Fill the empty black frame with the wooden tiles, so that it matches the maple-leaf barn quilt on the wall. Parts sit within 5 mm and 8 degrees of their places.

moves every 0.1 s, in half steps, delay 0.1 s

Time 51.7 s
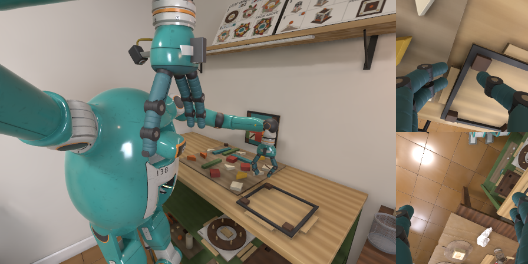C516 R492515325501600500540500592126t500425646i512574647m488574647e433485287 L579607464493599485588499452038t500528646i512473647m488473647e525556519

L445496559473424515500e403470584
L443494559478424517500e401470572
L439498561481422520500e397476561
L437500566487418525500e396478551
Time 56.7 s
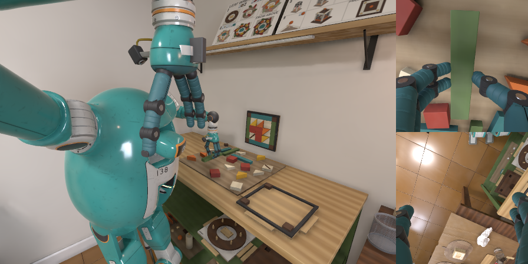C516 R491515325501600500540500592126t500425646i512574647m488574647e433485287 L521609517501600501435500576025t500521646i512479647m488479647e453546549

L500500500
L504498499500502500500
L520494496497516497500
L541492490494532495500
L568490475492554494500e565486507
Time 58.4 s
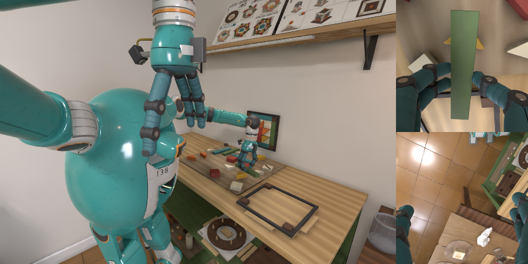C516 R492515325501600500540500592126t500425646i512574647m488574647e434485287 L563606468494600493593508536024t500521646i512479647m488479647e516550530

L513506414504590501500
L518510417504590501500
L523512420505590503500
L523514426506586505500
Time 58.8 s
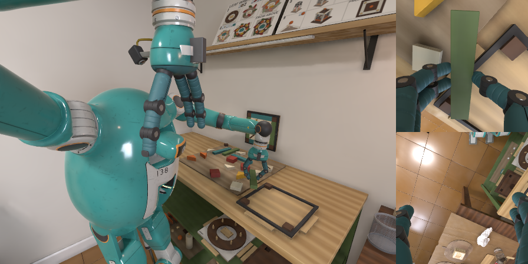C516 R491515325501600500540500592126t500425646i512574647m488574647e434485287 L567608450491600503595510469024t500521646i512479647m488479647e530556513

L523516439504572505500
L519516454501556504500
L513512469501538502500
L509506481501522502500
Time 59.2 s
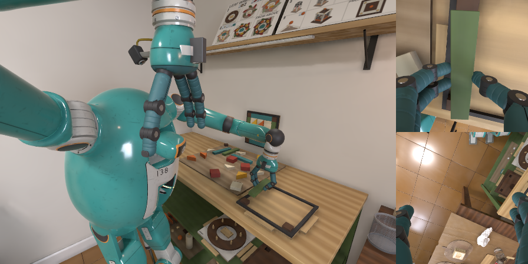C516 R491515325501600500540500592126t500425646i512574647m488574647e434485287 L571611438490599511568515428024t500521646i512479647m488479647e539557496

L504502492500510500500
hold
hold
L500500500
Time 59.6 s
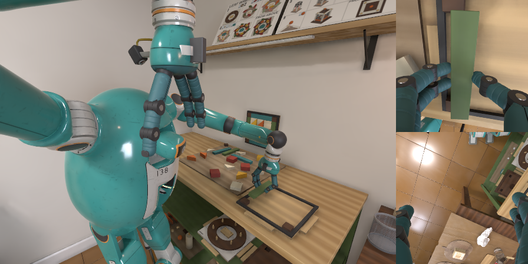C516 R491515325501600500540500592126t500425646i512574647m488574647e434485287 L572612436490599512562516423024t500521646i512479647m488479647e540557493

L497502503499500503500
L490510514496498508500
L487516519495498510500
L490522514495500506500
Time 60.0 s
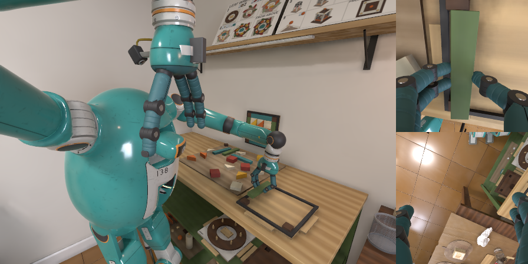C516 R491515325501600500540500592126t500425646i512574647m488574647e434485287 L570614439486598510562517423024t500521646i512479647m488479647e539558495

L496520508
L499514504
L503506503
L503506501503500497500
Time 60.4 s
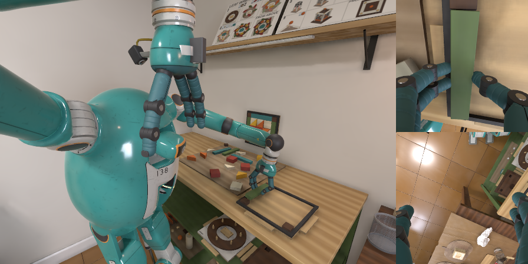C516 R491515325501600500540500592126t500425646i512574647m488574647e434485287 L570617440485599509562516423024t500521646i512479647m488479647e538559497

L500510500506500494500
L495510497504500492500
L494510500503500495500
L496510501
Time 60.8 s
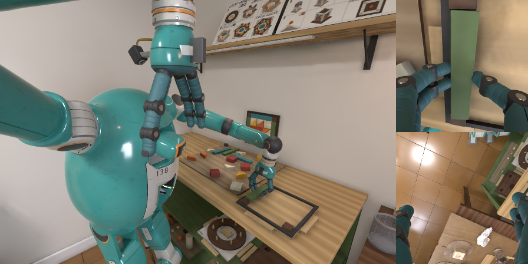C516 R491515325501600500540500592126t500425646i512574647m488574647e434485287 L570619440490599512563516424024t500521646i512479647m488479647e538560496

L498508501t500494498i500505498m500505498
Lt500499500i500501500m500501500
Lt500501500i500499500m500499500
Lt500503500i500497500m500497500
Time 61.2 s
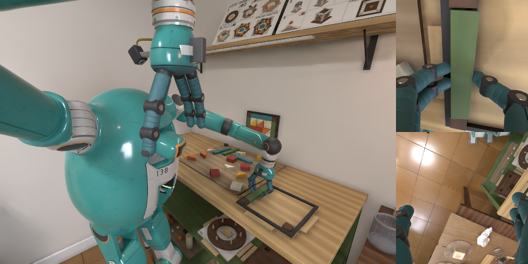C516 R491515325501600500540500592126t500425646i512574647m488574647e434485287 L569620440490599512563516424027t500522646i512478647m488478647e538560496

Lt500503500i500497500m500497500
hold
Lt500502500m500499500
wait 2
L497500503
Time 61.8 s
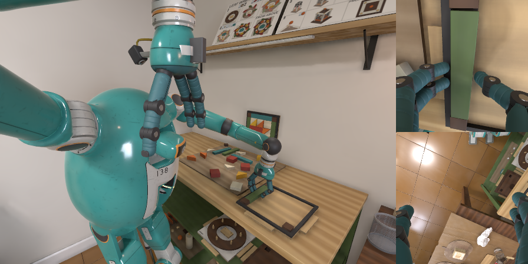C516 R491515325501600500540500592126t500425646i512574647m488574647e434485287 L569620440490599512563516424033t500525646i512475647m488476647e538560496

L495500506
hold
hold
hold
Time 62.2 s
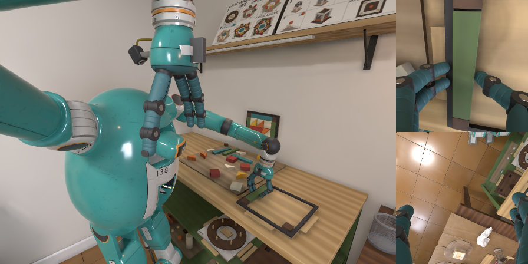C516 R491515325501600500540500592126t500425646i512574647m488574647e434485287 L569620441490599512563516424033t500526646i512475647m488476647e537560497

L503492497
L503482495
L503460497
L503442503t500502500i500498500m500497500e511462509
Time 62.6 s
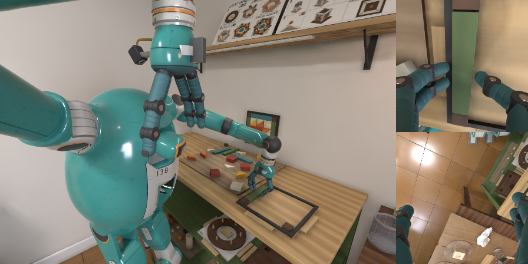C516 R491515325501600500540500592126t500425646i512574647m488574647e434485287 L569617440490599513563516424033t500526646i512475647m488476647e538559497

L511452522497496497500e503460529
L520476546491494492500
L533488580486490488500
L546486607481488485500
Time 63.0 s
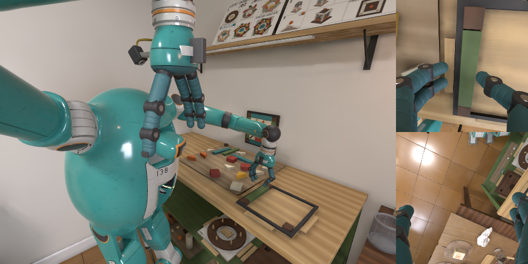C516 R492515325500600500540500592126t500425646i512574647m488574647e434485287 L574608450495600506567508426037t500528646i512474647m488473647e535551508

L554486621486486490500
L557490623496486495500
L549496604499488498500
L539500584500490500500
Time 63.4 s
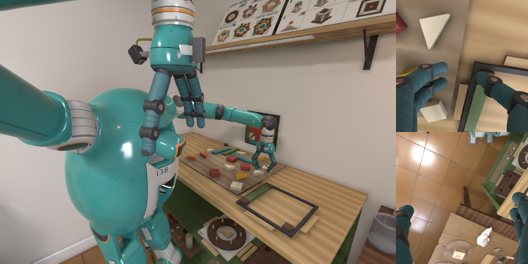C516 R491515325501600500540500592126t500425646i512574647m488574647e434485287 L584605473500600500573500432037t500528646i512473647m488473647e529544520

L528502563502492499500
L518502536502496499500
L510502518500498500500
hold
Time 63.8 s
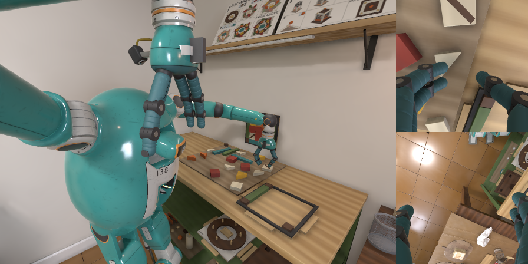C516 R491515325501600500540500592126t500425646i512574647m488574647e434485287 L590606485500600500576500435037t500528646i512473647m488473647e526542523

hold
hold
Le497512499
Le496530495
Le494542494
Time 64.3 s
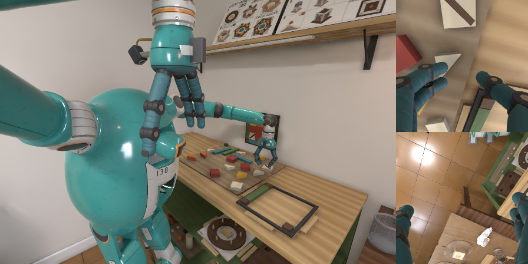C516 R491515325501600500540500592126t500425646i512574647m488574647e434485287 L590606485500600500576500435037t500528646i512473647m488473647e526543523

Le495546489
Le494546487
Le495544485
Le496546480
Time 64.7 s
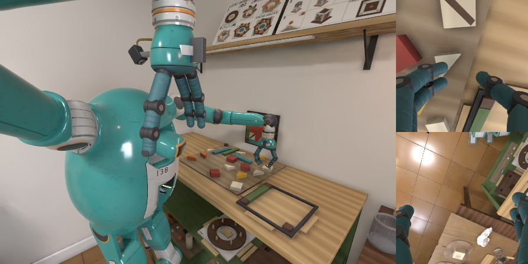C516 R491515325501600500540500592126t500425646i512574647m488574647e433485287 L590605485500600500576500436037t500528646i512473647m488473647e525552521

Le497534484
hold
hold
hold
